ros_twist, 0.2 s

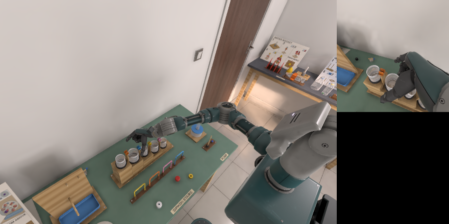R 594 118 235, -1 58 -82, 100 3 1, 71, tips 15 -12 123, 15 105 124, 6 44 74, -10 40 66, -21 39 60. Base. Camera 138 408 1005, 47 -54 -69, -70 -71 8

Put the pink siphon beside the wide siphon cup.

twist: {linear: {x: -0.078, y: -0.087, z: -0.023}, angular: {x: -0.25, y: -0.24, z: -0.05}}
gripper: {position: 0.050}
thumb: {thumb_x: 0.002, thumb_y: 0.056, thumb_z: -0.001}
index: {index_x: 0.000, index_y: -0.059, index_z: -0.006}
middle: {middle_x: 0.000, middle_y: 0.000, middle_z: 0.000}
ring: {ring_x: 0.000, ring_y: 0.000, ring_z: 0.000}
little: {little_x: 0.000, little_y: 0.000, little_z: 0.000}
cmd_vel: {linear: {x: 0.000, y: 0.000}, angular: {z: 0.00}}
